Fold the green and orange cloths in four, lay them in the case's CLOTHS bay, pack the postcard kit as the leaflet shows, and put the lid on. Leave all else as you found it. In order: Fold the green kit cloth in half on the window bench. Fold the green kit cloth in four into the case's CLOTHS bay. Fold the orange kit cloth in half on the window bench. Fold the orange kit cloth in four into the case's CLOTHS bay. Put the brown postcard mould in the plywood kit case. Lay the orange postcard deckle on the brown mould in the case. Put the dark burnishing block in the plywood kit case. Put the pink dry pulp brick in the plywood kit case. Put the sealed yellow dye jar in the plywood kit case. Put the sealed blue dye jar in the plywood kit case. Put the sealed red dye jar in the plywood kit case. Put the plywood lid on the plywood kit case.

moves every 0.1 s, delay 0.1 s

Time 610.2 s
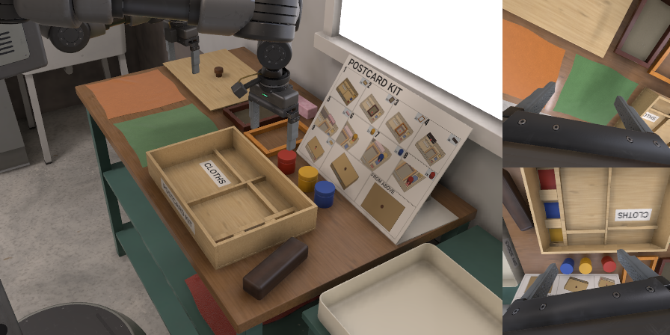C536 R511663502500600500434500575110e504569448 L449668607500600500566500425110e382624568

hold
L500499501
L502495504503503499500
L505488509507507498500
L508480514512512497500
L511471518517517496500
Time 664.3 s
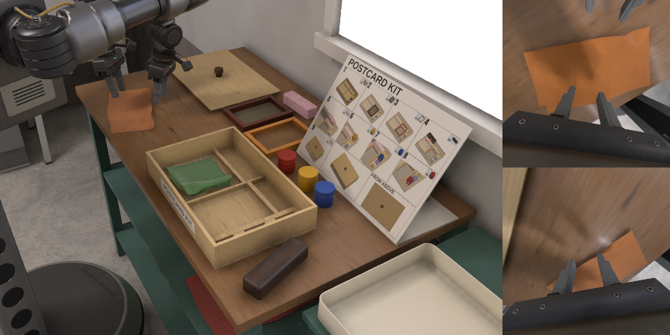C536 R426698613481598499480495402040e461597564 L394698619518598492480495402040e339610664

R490506509502482503500 L500506488502482497500
R489505508502482503500 L501506490502482497500
R488506507502482503500 L501506490502482497500
R488506505502484503500 L502505491502483497500
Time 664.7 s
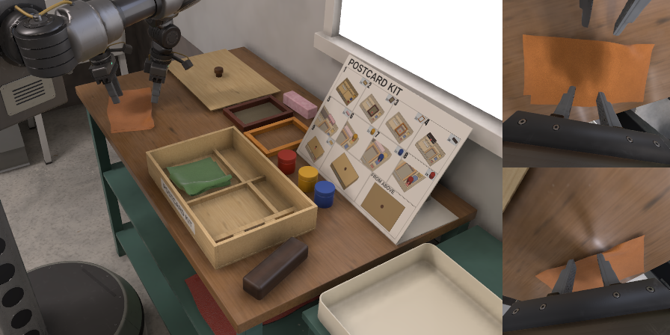C536 R422700617477597497506498400040e455598569 L394700615523597500506498400040e344613661

R492504503501490502500 L501503494501489498500
hold
hold
R500500500500500500500
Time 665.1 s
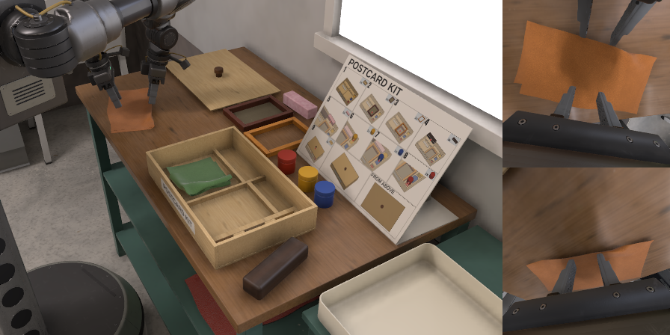C536 R419702618475597494522500402040e452600571 L394702612526596505522499402040e348615658

hold
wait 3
R501500500 L501501501
hold
hold
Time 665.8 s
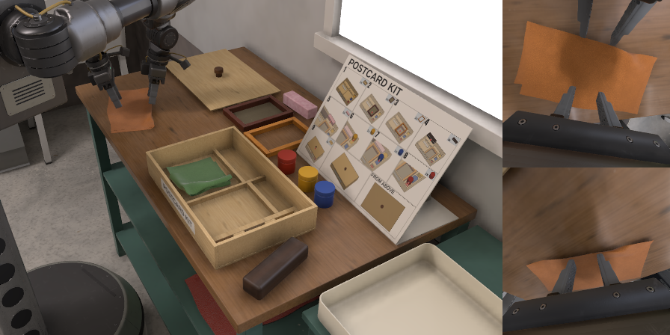C536 R419702618475597494522500402040e452600571 L394702613526596505522499402040e348615659

hold
R494504499 L493504499
R487509499500499500500 L487509498501499501500
R483511499 L483511498
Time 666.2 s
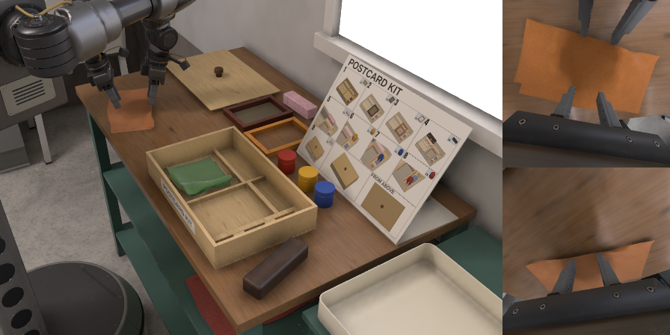C536 R418703618475597494522500402040e452600571 L393703612526597505522500402040e348615659

R485511500 L485511498500499500500
R491511499 L490511499
R496509499500499500492 L496510499500500500492
R501505500 L500506500
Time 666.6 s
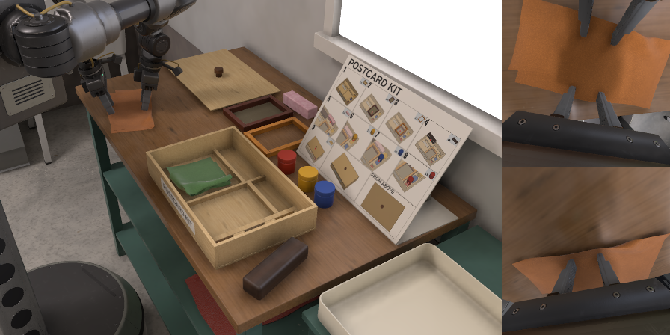C536 R412708618475597494522500403040e449604573 L388708612525597506523500403040e346620659

R502503500500500500490 L501503500500500500490
R503503500500500500490 L502503501500500500490
R503503500500500500490 L503503501500500500490
R503503501500500500492 L503503501500500500492
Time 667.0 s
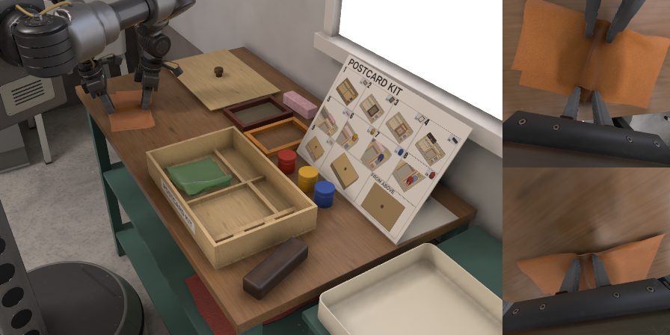C536 R413708618475597494523500403021e449605573 L388708612525596506523500403020e345621659

R503503501500501500490 L503503501500500500490
R503503500500501500492 L502503501500500500494
R503503500500500500494 L502503502500500500495
R503503501 L503503502
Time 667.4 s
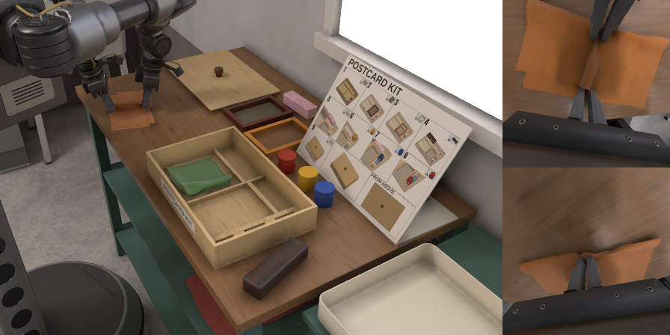C536 R413708618475597495523500403003e449605573 L389708612526596506523500403004e346621659

R503503501
R503503500 L502503501
R502500500 L501500501
R502488500 L501488501e504486501
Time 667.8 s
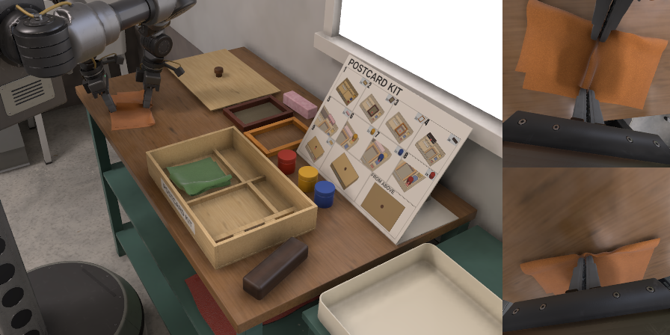C536 R414708618475597494523500403003e449605573 L389708612526596506523500403003e346621659

R501474500500500500495e503477497 L501474501
R500463500 L501463500e507461501
R500461499 L500462498e508454498
R500462500 L500462499e506454497
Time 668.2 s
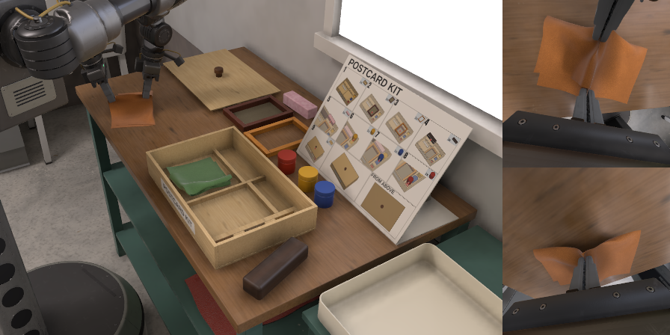C536 R414697618475597495523501403002e451597572 L390697612526596506523500403002e348611659

R501465499 L500465500e501462498
R502464500499501500500 L502464502500501501500e497465499
R505462501499503500500 L505463503500503500500e494466499
R509465500499505500500 L508465505500505500500
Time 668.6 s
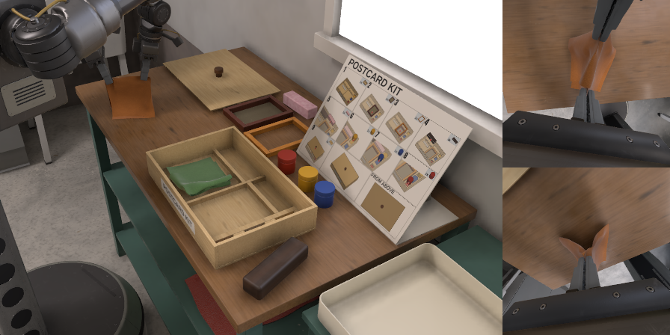C536 R415682618475597495522500402002e452586569 L390682613525597506522500402002e348594659

R515466501500508500500 L514465508499508500500
R521469502500511500500 L521468511499511501500
R526473503500513500500 L525473514500513501500
R528477503500514500500 L527477516500514500500
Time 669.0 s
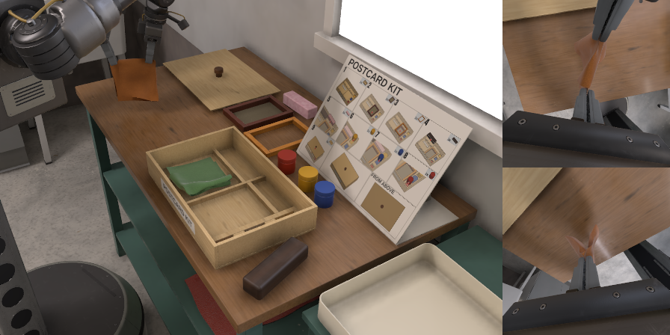C536 R422668619475597498509500400002e455577564 L396668616526597502509500400002e343583659

R528481503500514500500 L527481516500514499500
R526484503500514500500 L527484516500514500500
R526485503500515500500 L528484516500515500500
R527485503500515500500 L529484515500515499500
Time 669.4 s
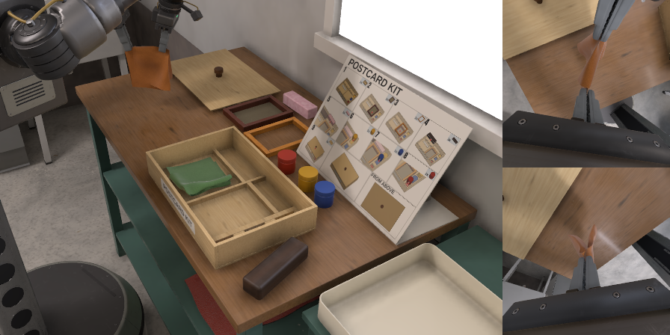C536 R433661620475597503489500401002e460573558 L408661623525597497489499401002e342580659

R525486502500514500500 L527486514501513499500e508491493
R516490501500509500500 L517491509501509500500
L506496503
hold
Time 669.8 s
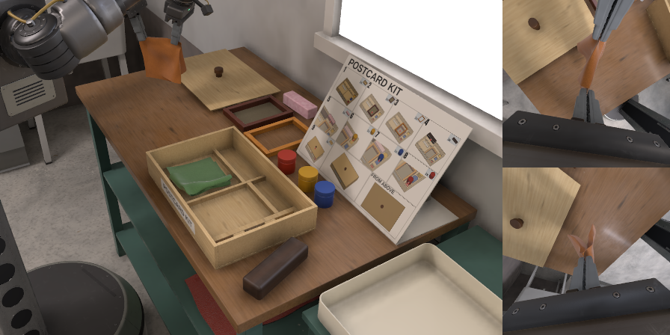C536 R441656621475597507473500404002e463572554 L417656627524597493473500404002e345577657

hold
hold
R500500500
hold
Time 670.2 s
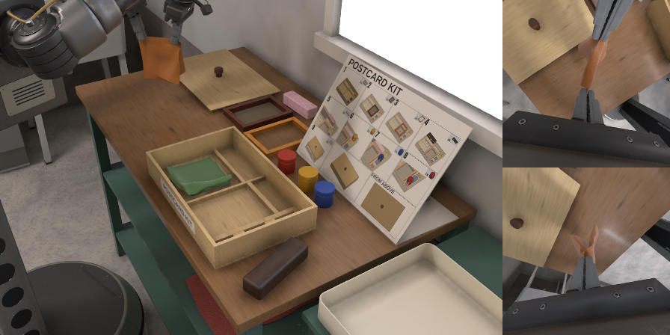C536 R441656621475597507473500404002e463572554 L416656628525597493473500404002e345577657

L500500500
B500500494
B500500483
B500500470
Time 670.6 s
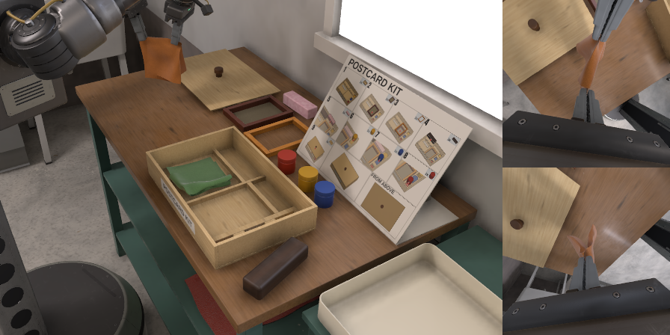C536 R442656620475597507472500404002e463572554 L417656627525597493472500404002e345577657

R502500498 L502500498500500500500 B500500459
B500500449
R502500498 L501500498 B500500440
B500500431
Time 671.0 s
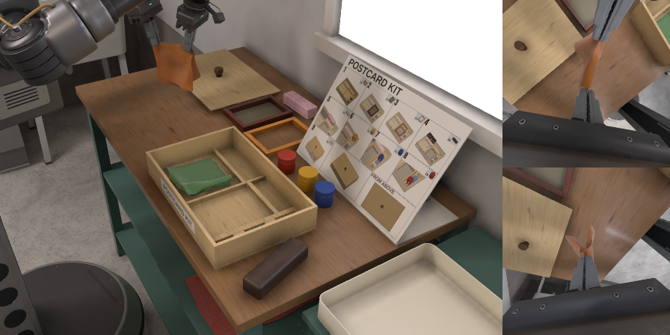C536 R454656606476597510460500408002e466572539 L430656616524597490460500408002e360577655

B500500426
L501499499 B500500423
B500500420
R499499499 B500500418
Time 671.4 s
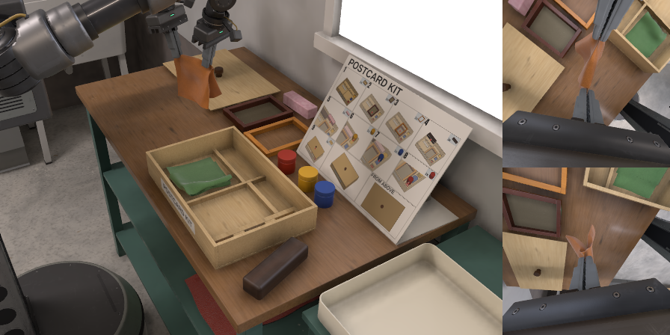C536 R469656578479597515441500419002e467572512 L449656593521597485441500419002e387577647

L499500499 B500500420
B500500424
B500500427
R499500501 B500500434
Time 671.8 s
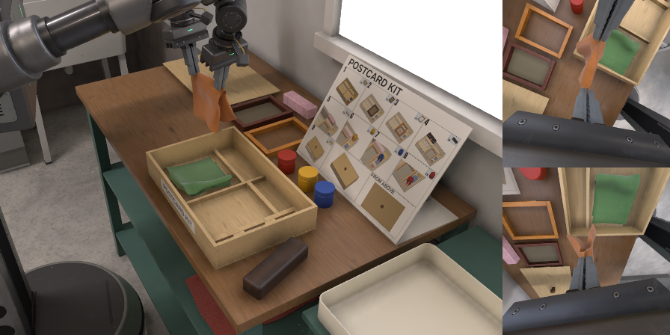C536 R479656546483597520424500434002e461572482 L462656566517597481424500434002e415577632

B500500442
B500500453
B500500463
R500500502 L499499502 B500500473
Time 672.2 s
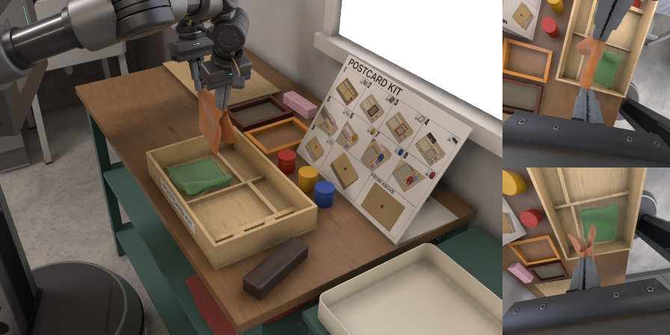C536 R480656523486597522415500447002e452572461 L467656545514597478415500447002e433577617

R500500502 L500500502 B500500485
R500500503 L500500503
hold
hold
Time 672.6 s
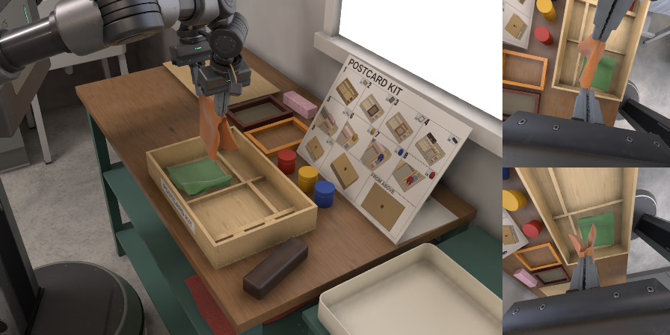C536 R480656518487597523413500451002e449572456 L468656541513597478413500451002e438577612

hold
hold
hold
hold
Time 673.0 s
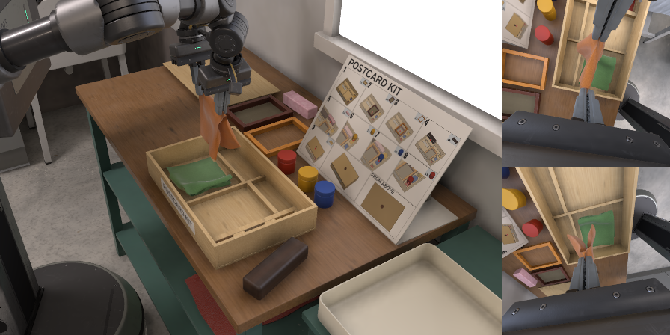C536 R480656519487597523413500451002e449572456 L468656541513597478413500451002e438577613

hold
hold
hold
R508513504 L508513504
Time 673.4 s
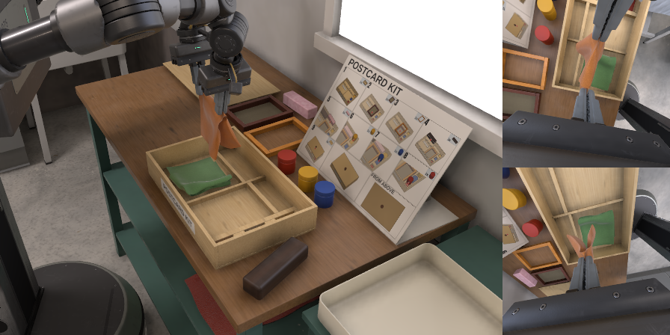C536 R480656519487597523413500451002e449572456 L468656541513597477413500451002e437577613

R516526509 L516526509
R519535511 L519535512
R517535510501500499500 L517535510500500499500
R505534503502500497500 L505533503502500497500
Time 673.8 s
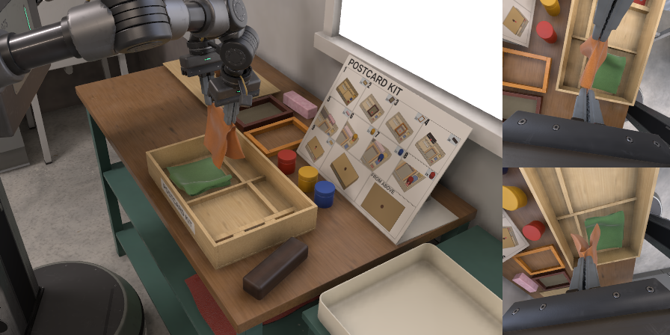C536 R486666522487597523413500450002e451578462 L474667544513597478413500451002e439584613

R493530496503500495500 L493530495503500495500
R482526489503500494500 L482526488503500494500e504511491
R477521485503500494500 L477521485503500494500e504508488
R474518484503500494500e499507464 L474518485503500494500
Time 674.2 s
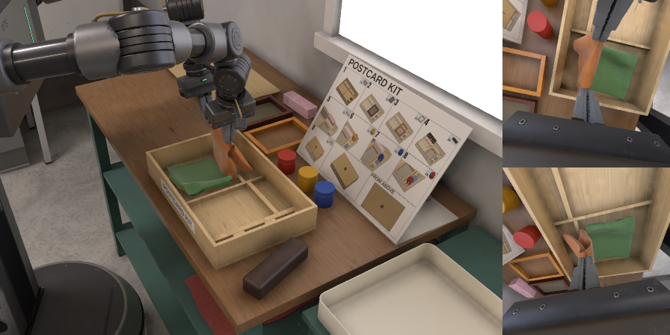C536 R483679520493596526413507450002e453587457 L470679542519596481413507451002e441591611

R474516484503500495500e497505464 L473517484503500495500
R473516484503500495500 L473517484503500495500
R473517484503500495500 L473517484503500495500
R475519485503500495500 L475518484503500495500
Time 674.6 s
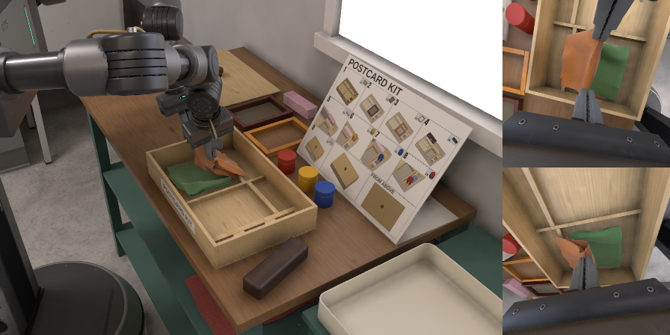C536 R472686514501595530414516451002e452590443 L460686536526595485414516451002e443595603

R478521486503500496500 L478520486503500495500
R481522488503500496500 L481523489503500496500
R485523491502500497500 L484523491502500496500
R486525492502500497500 L486524492502500497500
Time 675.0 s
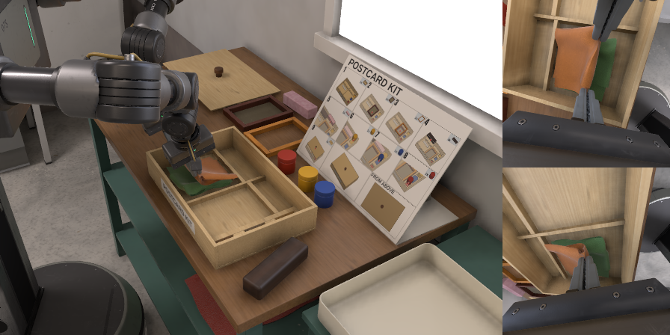C536 R464694508507594534416524452002e451597433 L451694530532594489416523452002e444600591

R488523493502500497518e498518490 L488523493502500497518
R492514495 L493514495
L497505498
R499499500499500500500 L499499501499500501500
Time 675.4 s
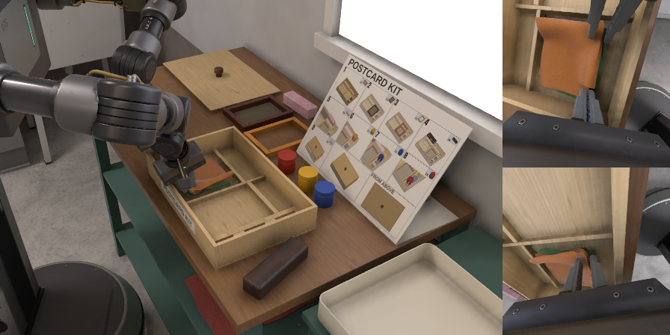C536 R460702506510593536416527452020e450604429 L447702527536593491416527452002e444608583

R499498500498500502500 L499499501498500502500
R497499499496500506500 L497500499496500506500
R495501497494500511500 L494502496494500511500
R493502496493500513500 L493502496493500514500
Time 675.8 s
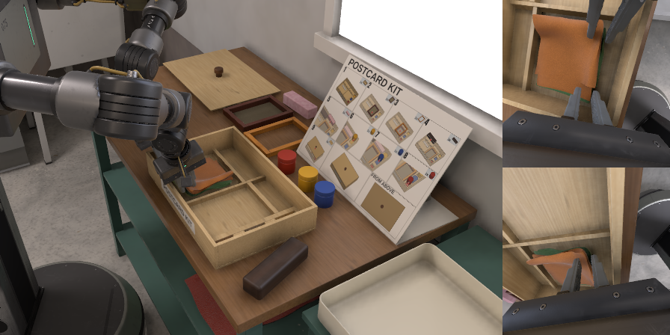C536 R459702505505595532415521451020e450603430 L446702527530594487415521451020e444608586

R494500497493500513500 L494499497493500513500e499504524
R499484498494500510500 L499484499494500509500e500488521
R507467502496500506500 L507467501496500506500
R519459508498500503500 L518459507
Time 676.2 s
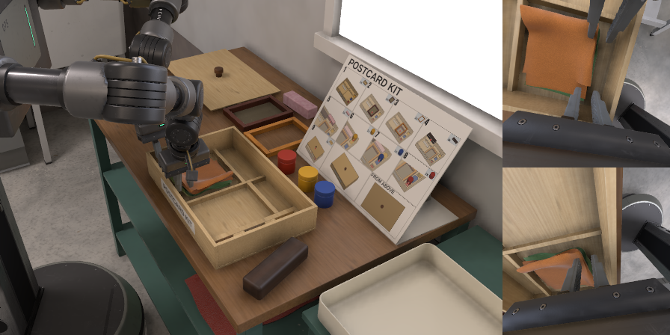C536 R458698504489597524413502451020e452600436 L445698526515597479413503450020e444608595

R528463515e501473520 L529463515499500502500
R536467521 L537467521
R537473522 L537473522
R524483514 L524483514
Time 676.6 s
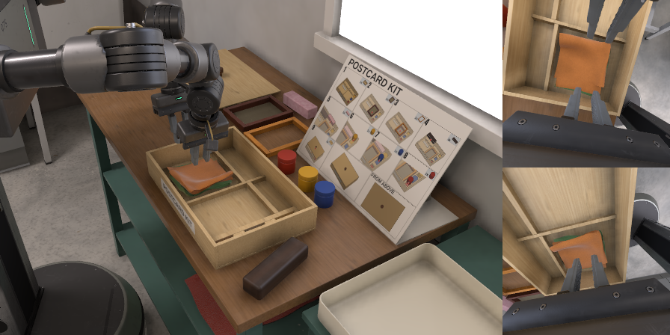C536 R469683511487597523413500450020e452589444 L457683533513597477413500450020e443597604

R509493505 L509493504
hold
hold
hold
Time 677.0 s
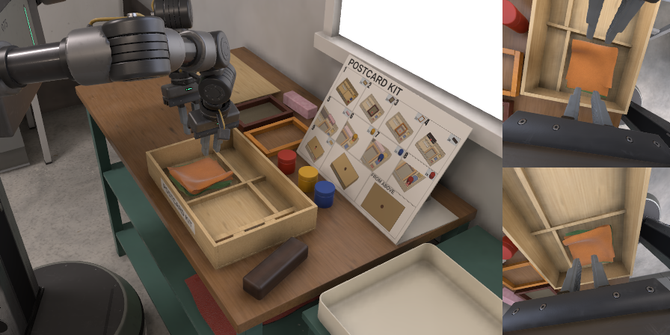C536 R474680513487597523413500450020e453586449 L461680535512597477413500450020e442594608

hold
hold
R501500500 L500500501
L500500500
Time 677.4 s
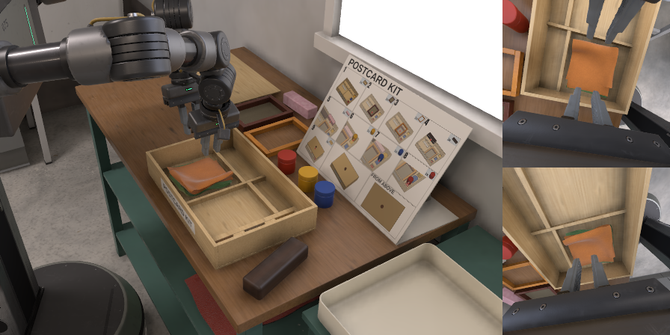C536 R474680513487597522413500450020e452586449 L461680535513597477413500450020e442594607

hold
hold
hold
R499498500 L500498500
R499492500e500491500 L500492500e500490499
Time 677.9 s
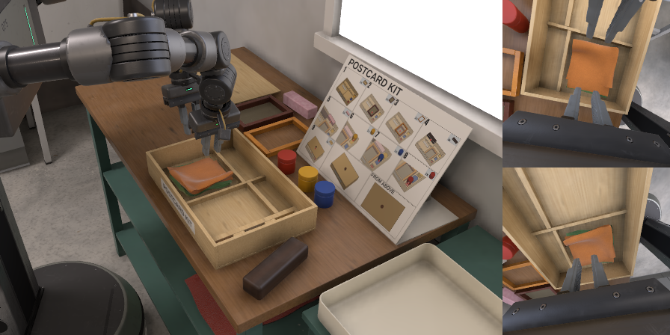C536 R474680513487597523413500450020e453587449 L461680535513597477413500450020e442594608

R500483500e500482500 L500483500e500481499
R500475500e500475500 L499475500e500475500
R499472500e499474500 L498472500e500474500
R500473500e499475500 L499473500e500475500
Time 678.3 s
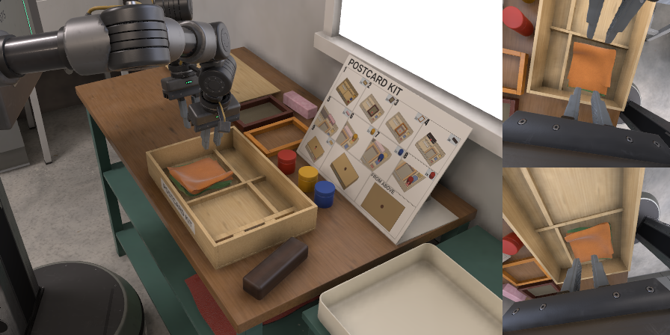C536 R474674513487597523413500450020e452580449 L461674535513597477413500450020e442588608

R500477500e500478500 L500477500e500478500
R500479499e500478500 L501479500e500478500
R500480500e500479500 L501480500e500479500
R500486500e501484501 L500486500e501484499
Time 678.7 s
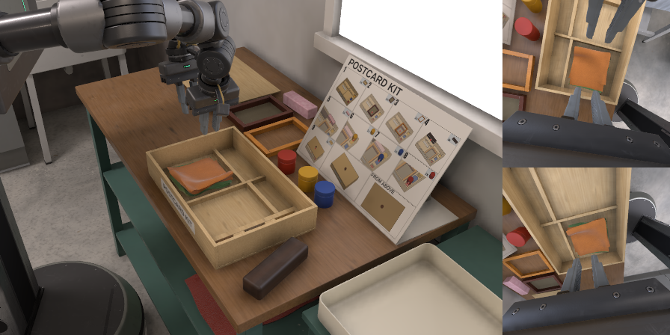C536 R474664513487597523413500450020e452570449 L461664535513597477413500450020e442578608

hold
hold
hold
hold
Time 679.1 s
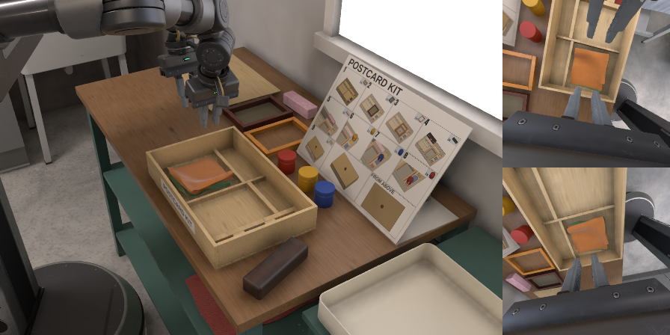C536 R474661513487597522413500450020e453566449 L461661535513597478413500450020e442574607

hold
hold
B500500503
B500500510
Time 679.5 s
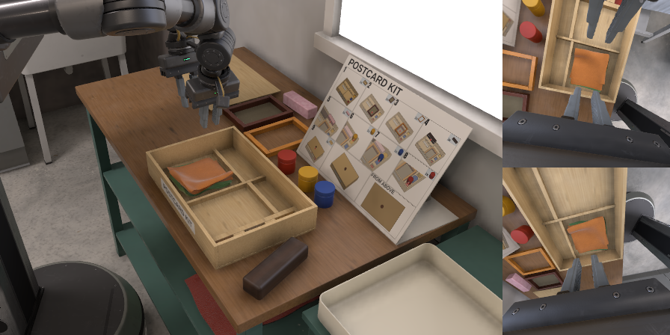C536 R474661513487597523413500450020e453566449 L461661535513597477413500450020e442574607

B500500519
B500500528
R499499502 L499500502 B500500536
R499499502 B500500544
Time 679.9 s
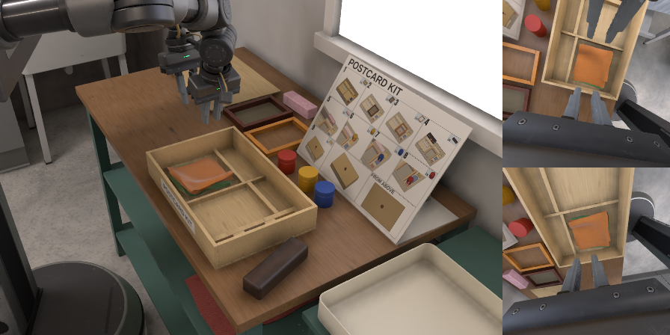C536 R474661519486597522416500446020e456566454 L461661541514597478416500446020e438574612

B500500552
R500500501 L500499501 B500500559
B500500564
L499500501 B500500570
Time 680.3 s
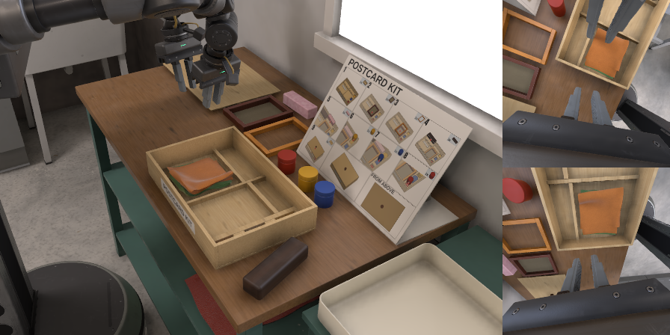C536 R473661540483597520424500435020e464566472 L457661559517597480424500435020e424574626

R499499501 L499500501 B500500575
B500500578
B500500581
B500500584
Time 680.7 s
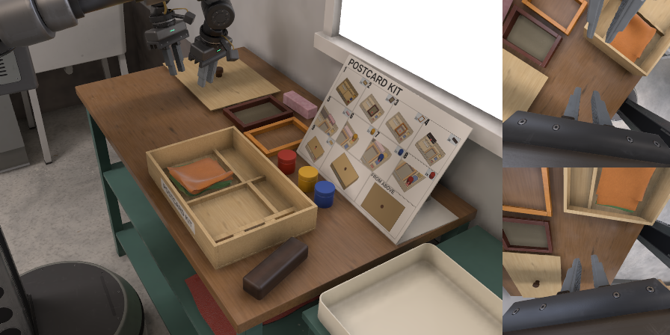C536 R466661569479597516440500420020e472566501 L446661584520597484440500420020e399574643

R500500500 B500500586
B500500585
R499500500 B500500586
B500500584
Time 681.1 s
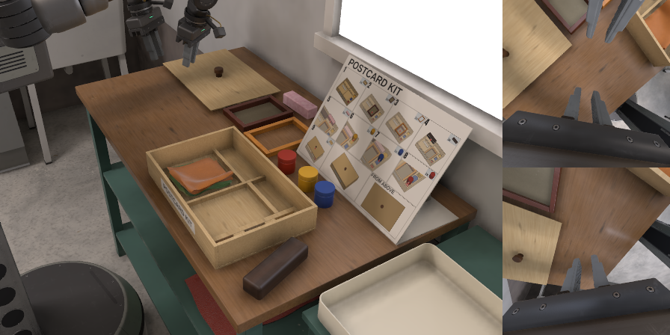C536 R451661599476597510462500408020e473566535 L428661609524597490462500408020e368574654

B500500583
B500500579
B500500573
B500500570
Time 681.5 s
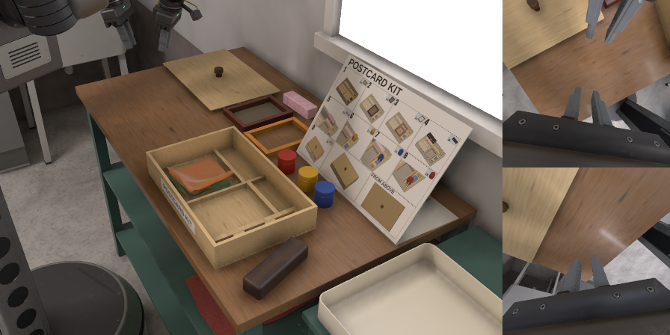C536 R429661624475597504484500401020e466566567 L404661628526597496484500401020e336574658

B500500565
R501500499 B500500558
B500500550
B500500542
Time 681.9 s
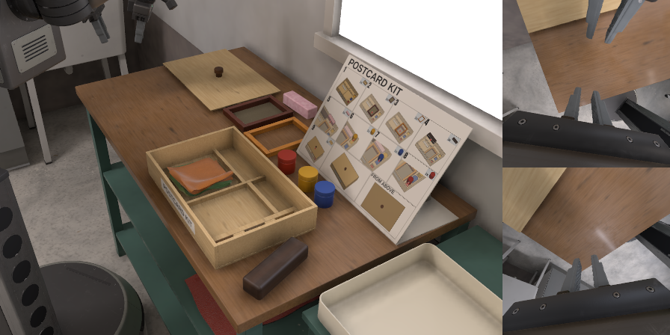C536 R408661640474597499504500400020e455566591 L383661638526597501504500400020e310574655

R501499499 B500500535
R501499499 L501500499 B500500526
L502500499 B500500519
R501500499 B500500510
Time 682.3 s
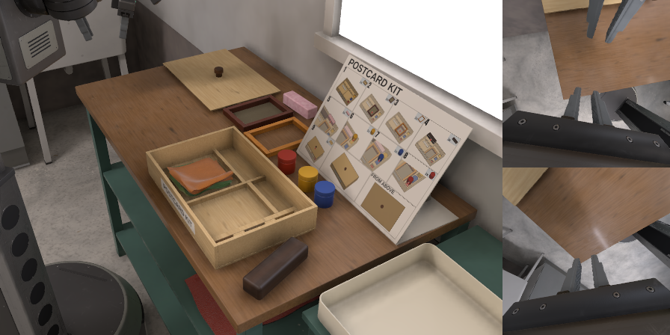C536 R396660646475597496514500401020e448566603 L371661643526597503514500401020e296574651

R502500499
hold
hold
hold
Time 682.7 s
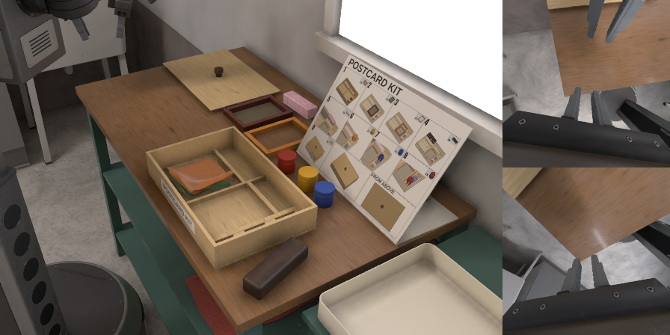C536 R394661647475597496516500401020e447566604 L369661643526597504516500401020e294574650

hold
R515498494500498499540
R533498487501497498540
R547504482501496497540
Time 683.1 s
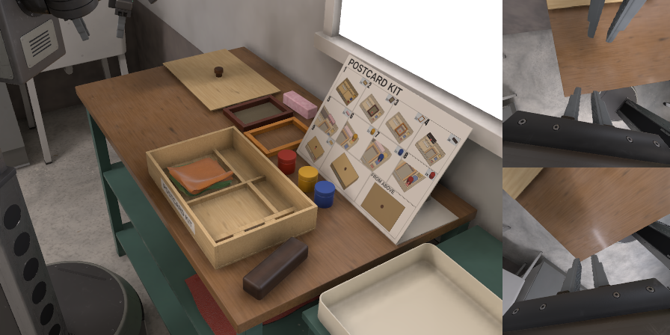C536 R396660646475597496517500401020e448566604 L369661643526597504516500401020e294574650

R551512480501495497534
R551517480501495497500e528502481
R550518481501495497500e527502480
R550517480501495496500e529510478
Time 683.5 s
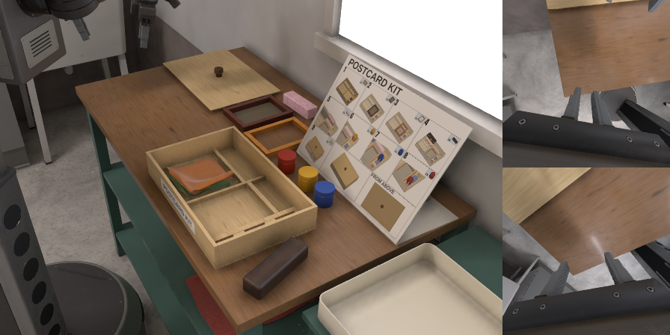C536 R416664639479598496523501403066e460566596 L369661643526597504516500401020e294574650

R551517479501495496500e532516475
R551517480501495496500e531519474
R552517481501495496500
R551518480501495496500e526515473
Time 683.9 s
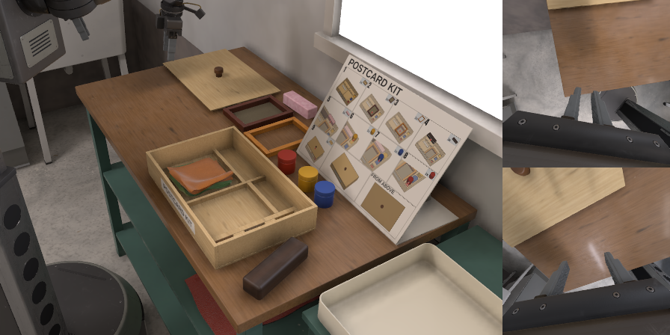C536 R436671631484599497530501405066e473571586 L369660643526597504516500401020e294574650

R549517481501495497500e524514473
R550517480501495497500
R551517481501495496500e518513475
R551517480501495496500e518514474
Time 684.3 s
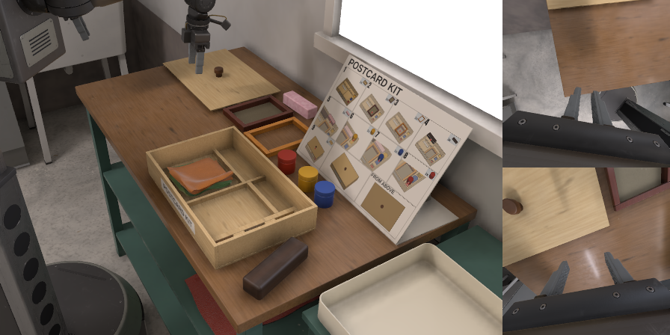C536 R457678623489599497537501407066e482577575 L369661643526597504516500401020e294574650

R550517481501495496500
R551517481502495496500e514513475
R550518480502495496500e513516475
R551518480501495496500
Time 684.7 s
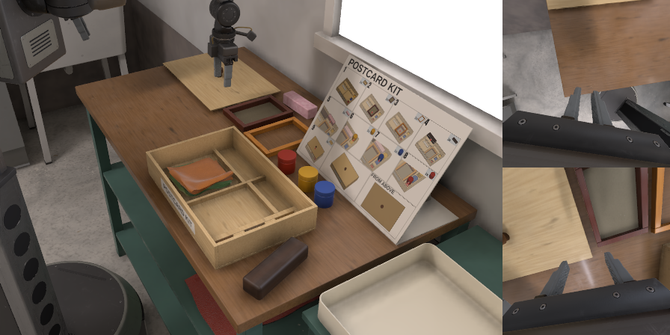C536 R478686615494600498544501410066e489582565 L369661643526597504516500401020e294574650

R550518481501495497500
R542521484501496497500
R534520488501497497500e503517491
R518513493501498498500
